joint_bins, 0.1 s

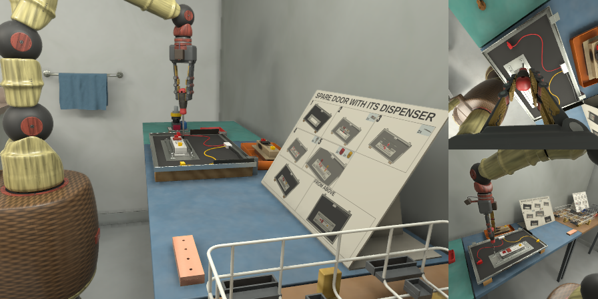R joints -28 0 20 87 0 74 141, 493 245 183, 0 -1 -100, 92 -39 0, 30. Torso joints 80. Camera 431 -1037 301, 17 95 -25, 99 -17 2

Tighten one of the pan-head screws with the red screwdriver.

128 128 127 127 128 130 128 0 128
